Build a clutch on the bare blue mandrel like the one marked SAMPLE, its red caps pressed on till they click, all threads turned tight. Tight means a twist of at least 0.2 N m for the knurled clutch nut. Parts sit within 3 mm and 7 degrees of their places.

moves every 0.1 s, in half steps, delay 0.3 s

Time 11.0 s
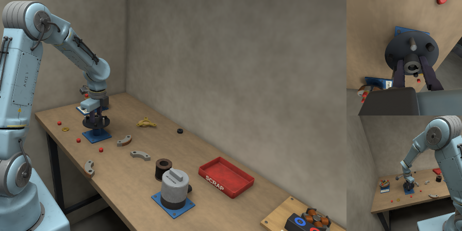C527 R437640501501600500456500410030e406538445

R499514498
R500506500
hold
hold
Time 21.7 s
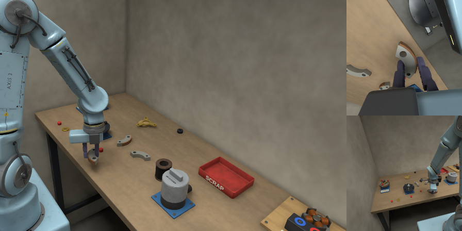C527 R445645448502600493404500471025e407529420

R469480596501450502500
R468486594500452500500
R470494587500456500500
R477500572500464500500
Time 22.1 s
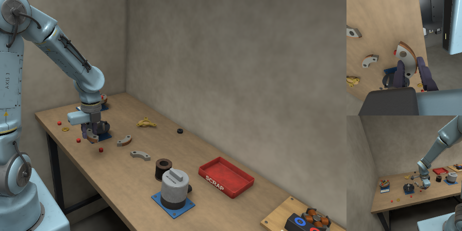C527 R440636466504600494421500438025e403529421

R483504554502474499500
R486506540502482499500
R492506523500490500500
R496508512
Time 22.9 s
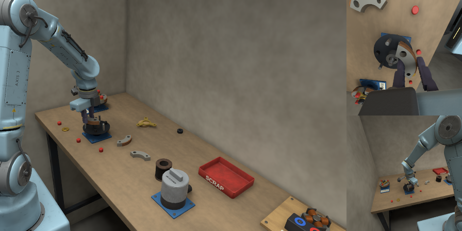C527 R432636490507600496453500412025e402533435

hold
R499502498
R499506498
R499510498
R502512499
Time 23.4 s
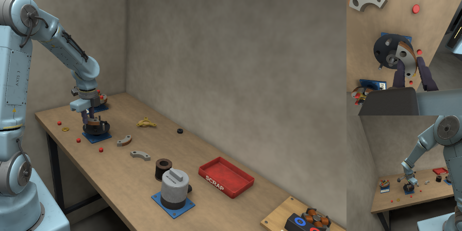C527 R432636491507600496453500412025e402533436

R502518499
R500524500
R500522500
R500514500
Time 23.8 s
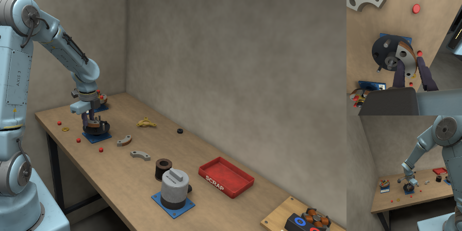C527 R432639490507600496453500412025e402534437

R500514500
R500516500
R500512500
hold
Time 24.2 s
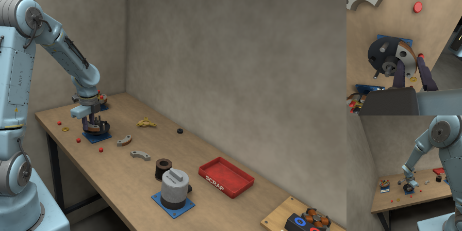C527 R432643490507600496453500412025e402535440

R499502498
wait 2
R500502500500500500510
R500502500500500500505
hold
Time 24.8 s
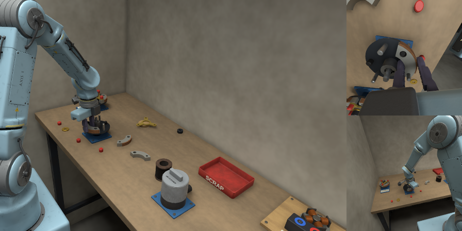C527 R432645490507600496453500412025e403536442

hold
R500498500
R501496502
R501490502
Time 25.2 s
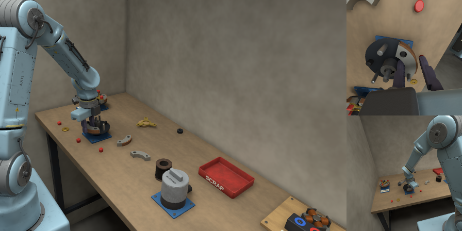C527 R432645491507600496453500412030e403536442

R500486500
R500480500
R501468502
R500458500
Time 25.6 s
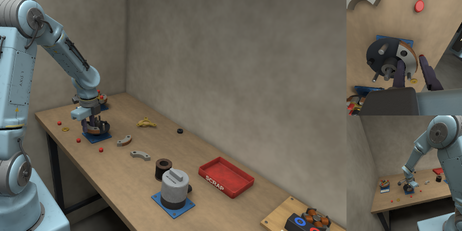C527 R432644491507600496453500412030e402536441

R502452499
R517460495500500500507
R544474485501498502500
R568488475501496502500
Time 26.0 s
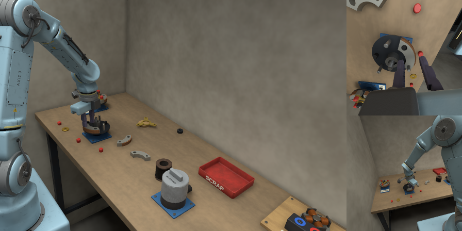C527 R432638491507600496453500412030e402534437

R585496471501494504500
R591504468501492504500
R596508466501492504500
R594512465501492504500
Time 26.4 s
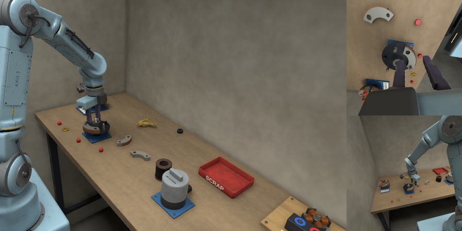C527 R441631487506600497454500411037e405532432

R594520465501492502500
R593528468501494502500
R589536469501494504500
R575542472503494503500
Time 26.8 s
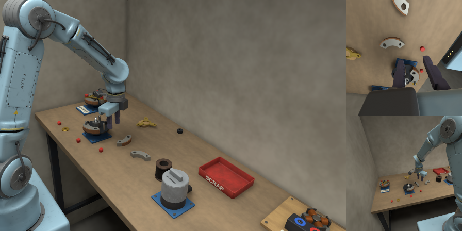C527 R461633480503600498460499408037e414534433

R558548477503494501500
R538548487500494500500
R521542494500496500500
R507532497
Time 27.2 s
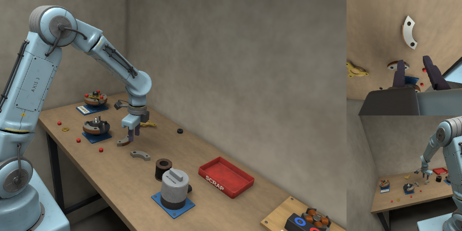C527 R480640473501600500465500406037e427539437

R499522498
R500514500
R500506500
hold
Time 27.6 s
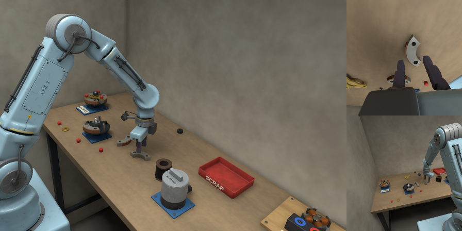C527 R486650471500600500468500405037e434543441

hold
R500508500
R500514500
R499520498
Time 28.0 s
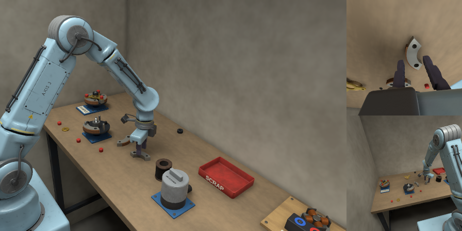C527 R485651471501600500467500405037e434544442

R499522496
R499516498
R499508498
R500502500
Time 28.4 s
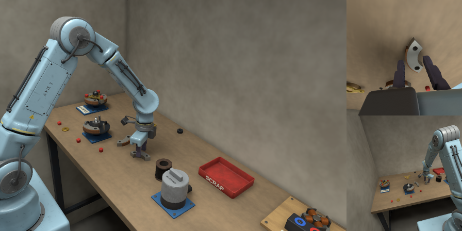C527 R485654470501600500467500405037e436545443

hold
R500500500500500500463
R500500500
hold
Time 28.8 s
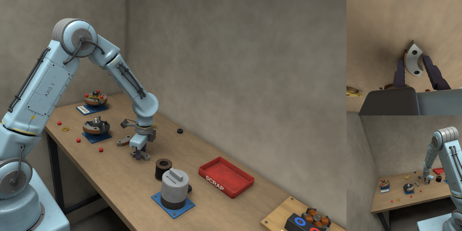C527 R485657470501600500467500405037e437546443

hold
hold
hold
R500492500
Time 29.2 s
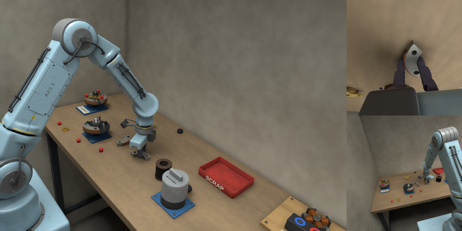C527 R485657470501600500467500405025e437546443

R500484500
R500470500
R498458501
R490442506500492500500
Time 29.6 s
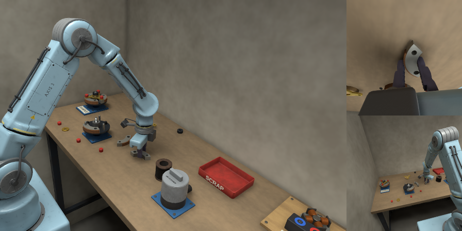C527 R485656470501600500467500405024e436546443

R478436515500480500500
R457438528500472500500
R438444539500468500500
R425456549500464500500
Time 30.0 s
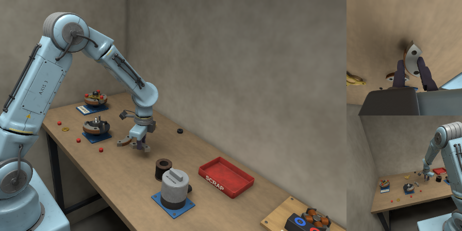C527 R484645471501600500472500404024e432542440

R420466553500464500500
R414474555500462500500
R414480555500464500500
R413486558499462503500
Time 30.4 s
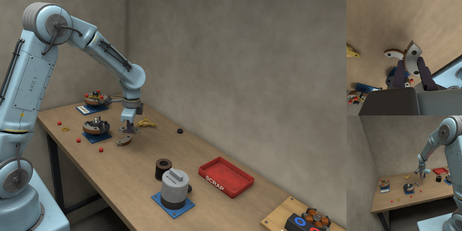C527 R470634481501600500497500400024e423536435

R414490555499464503500
R414496555500464500500
R412498556502464499500
R421504551500466500500
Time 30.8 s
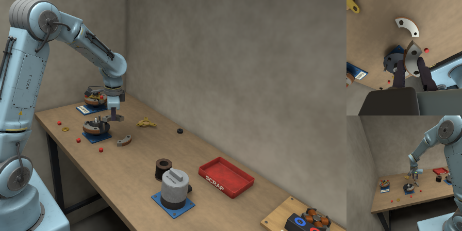C527 R451630493500600500525500403024e415535435

R433508542500472500500
R452516532500482500500
R469520521500488500500
R487520510
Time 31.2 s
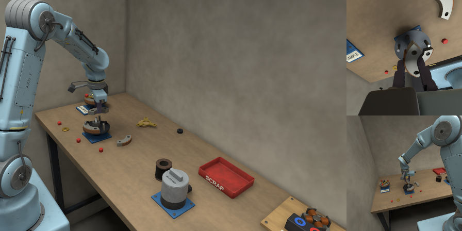C527 R433631505501600500549500413024e410536440

R496516501
R499510498
R502504499
hold
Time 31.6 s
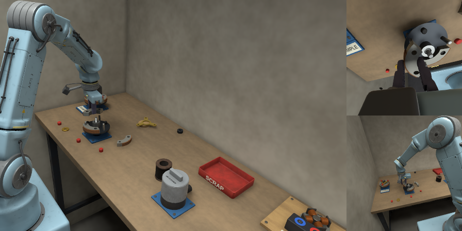C527 R428635509501600500556500417024e409538444

hold
hold
R500504500
R500508500
R500510500
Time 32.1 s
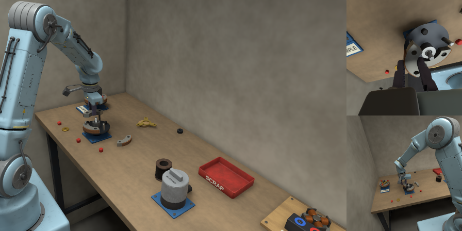C527 R428636509501600500555500417024e409538445

R500510500
R500518500
R500524500
R500520500
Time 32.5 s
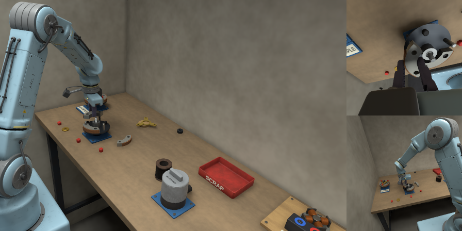C527 R428638509500600500555500417024e410539446

R500514500
R500516500
R500518500
R500512500
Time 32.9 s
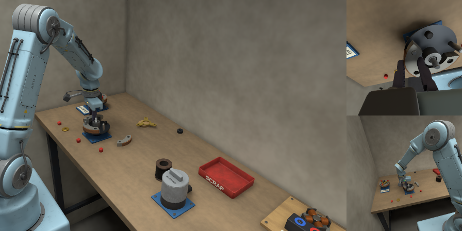C527 R428642509501600500555500417024e410540448

R500504500
hold
hold
R500502500500500500510
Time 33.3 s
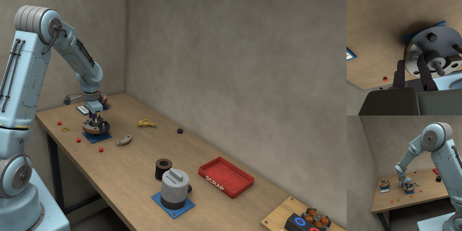C527 R428645509501600500555500417024e411541450

R500502500500500500505
hold
hold
R500498500
R498494501
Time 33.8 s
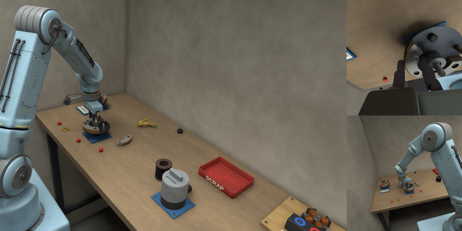C527 R428646509501600500555500417029e411541450

R499490503
R499486503
R500478500
R499466498
R506458498
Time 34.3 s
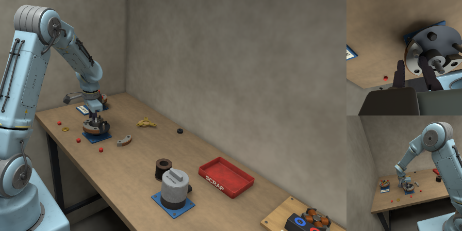C527 R427644509501600500555500417030e410541449

R513456495500498500500
R532464483500492500507
R558476468500484500500
R580494458500478500500
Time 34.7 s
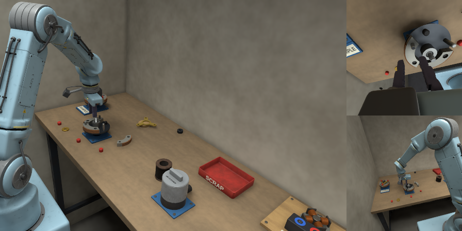C527 R428636509501600500556500417030e410539446

R589506454500476500500
R589520454500474500500
R589532452500474500500
R574544460500476500500
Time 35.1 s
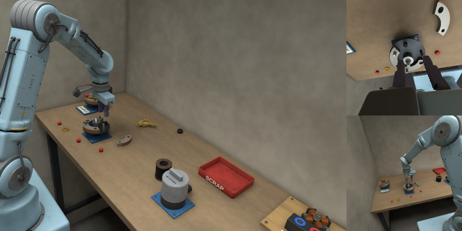C527 R442633501501600500566500425037e414536440

R557554469500480500500
R538556481500484500500e530520521
R521548487500488500500
R507536495
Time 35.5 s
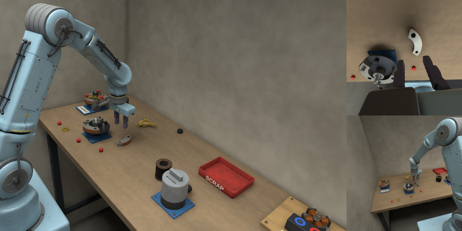C527 R459640492500600500579500439037e423538438

R502524499
R500514500
hold
R500502500
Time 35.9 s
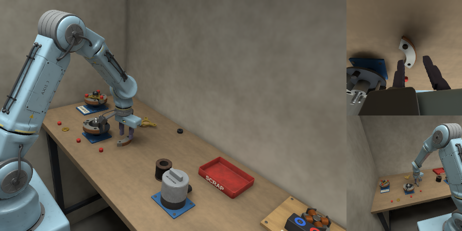C527 R463650489500600500583500444037e429542442

hold
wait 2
R500508500
R503514501500498500500
R504520500
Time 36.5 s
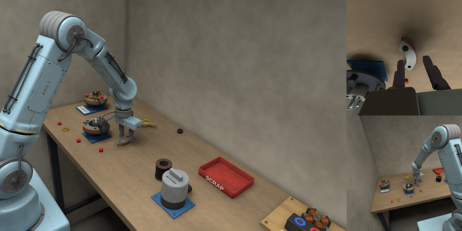C527 R463651489500600500583500444037e430543443

R504522499
R501516497
R500508500
R500502500
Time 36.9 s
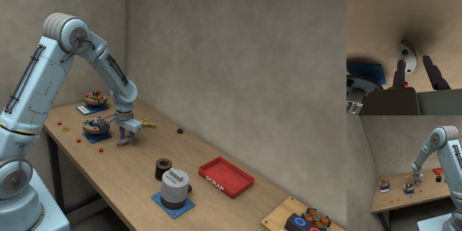C527 R464655489500600500583500445037e431544444

hold
R500500500499500498463
hold
R500500500500500500500
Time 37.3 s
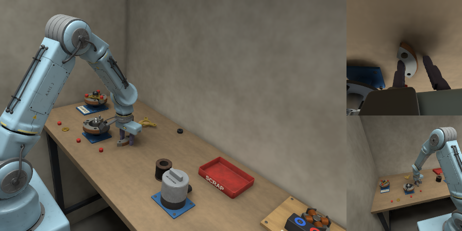C527 R464657489500600500583500445037e432545445

hold
hold
hold
hold
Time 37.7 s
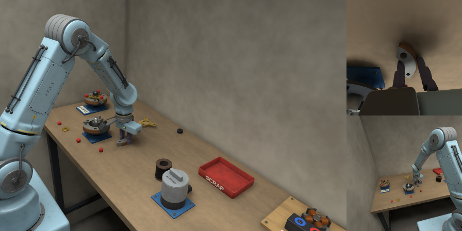C527 R464657489501600500583500445025e431545446

hold
R500492500
R500484500
R500470500
R498458501500498500500
R494444502500484500500
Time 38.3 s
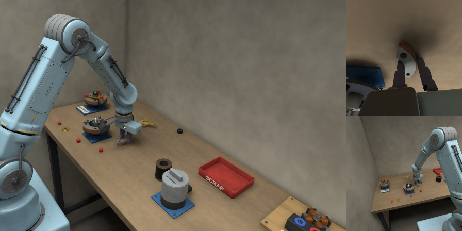C527 R464656489501600500583500445024e431545445

R485434506500468500500
R463432515500454500500
R442438523500444500500
R430458525500444500500
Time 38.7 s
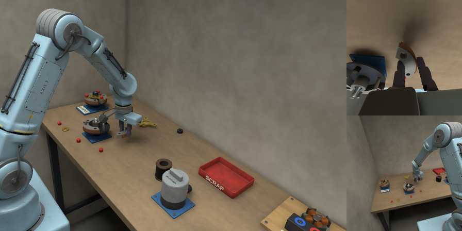C527 R463645490501600500588500452024e428541441

R434480524500452500500
R444496522500462500500
R459504516500474500500
R476510510500486500500
